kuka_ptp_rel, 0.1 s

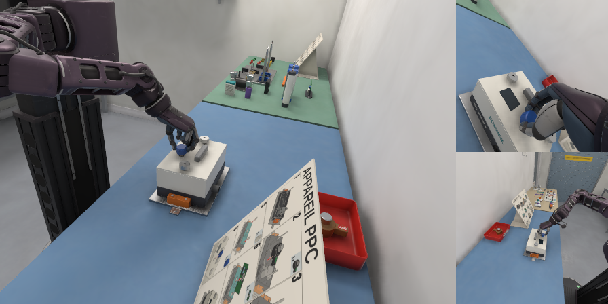R joints 92 51 -106 127 48 -54 61, 460 -82 984, 5 2 -100, 86 51 5, 19, tips 13 21 104, 20 50 105, 4 55 105, -9 36 47, -18 35 43. Torso joints 702. Base. Camera 806 -632 1358, -31 80 -50, 90 42 11

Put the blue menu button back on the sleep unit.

PTP_REL {A1 -0.03, A2 0.17, A3 -0.03, A4 0.10, A5 -0.06, A6 0.04, A7 -0.04}
GRIP(4.2)
